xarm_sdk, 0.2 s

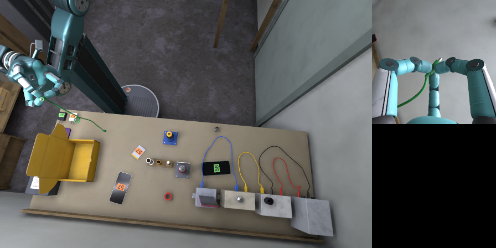R 184 -424 609, 72 -68 11, -65 -62 45, 8, tips 0 -13 136, 9 5 136, -12 7 136. Base. Camera 595 -578 1072, -3 30 -95, 99 15 1
arm.set_servo_cartesian([184.0, -423.9, 608.6, 76.5, -62.7, 58.6])
arm.set_gripper_position(46)
arm.move_thumb(0.0, -13.1, 135.8)
arm.move_index(8.6, 5.0, 135.5)
arm.move_middle(-11.9, 6.9, 135.6)
base.move(0.0, 0.0, 0.0)

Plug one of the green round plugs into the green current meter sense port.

arm.set_servo_cartesian([184.0, -424.0, 608.3, 76.4, -62.7, 58.7])
arm.set_gripper_position(0)
arm.move_thumb(0.0, -9.0, 132.8)
arm.move_index(9.2, 4.7, 136.3)
arm.move_middle(-6.0, 0.9, 130.6)
